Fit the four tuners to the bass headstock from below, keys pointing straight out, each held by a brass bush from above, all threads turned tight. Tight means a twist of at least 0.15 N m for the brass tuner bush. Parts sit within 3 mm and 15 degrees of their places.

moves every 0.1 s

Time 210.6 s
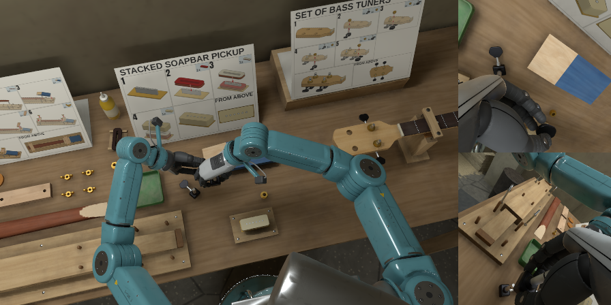C569 R490767334500600500402500480025t515526624i524566625m506566625e580735325 L484769345599515497515401502015t516467624i524437625m507437625e432751275

L512502500
Rt500516496i499494499 L507501500
Rm500491497 L503501500
Lt500501500
L500500500
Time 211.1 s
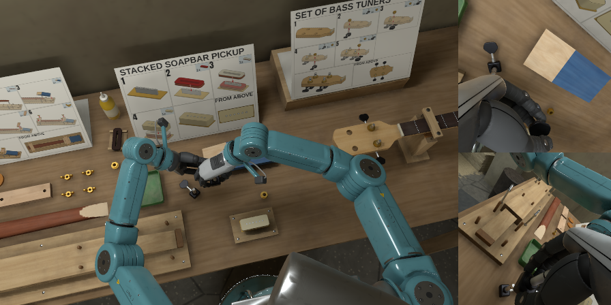C569 R490767334500600500402500480025t515526624i523566625m506566625e580735325 L487770345599515497515401502018t515469624i524437625m507437625e433752276

Rt501515496 Lt500497500i500503500m500503500
Lt500495500i500505500m500505500
Lt500495500i500505500m500505500
Lt500495500i500505500m500506500
Lt500495500i500505500m500506500
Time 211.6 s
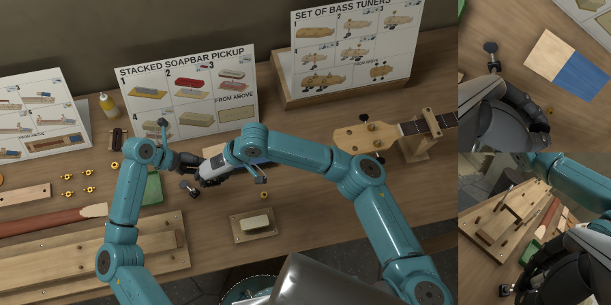C569 R490767334500600500402500480025t515526624i523566625m506566625e580735325 L487769345599515497515401502006t515464625i524443626m507443626e433752276

Lt500495500i500505500m500506500
Lt500495500i500506500m500504500
Lt500497498i499502499m500503498
Lt501490496i499504498m499505497
Lt501484494i498506497m499507496
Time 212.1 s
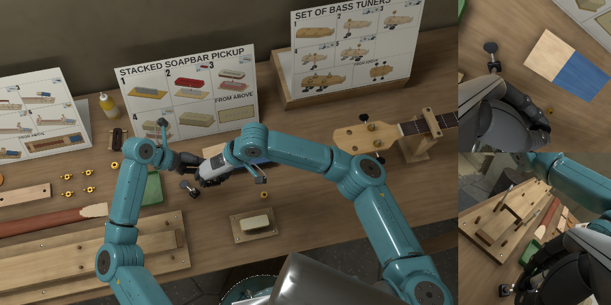C569 R490767334500600500402500480025t516526624i523566625m506565625e580735325 L487769345599515497515401502001t515462624i524446625m507446626e433752276

Rt500511497i500496498m500493497 Lt502484494m499508496
Rt500504499i500499499m500498499 Lt502484494i498507497
Rt500499500i500501500m500501500
Rt500499500i500502501m500501500
Rt500498500i500502500m500502500
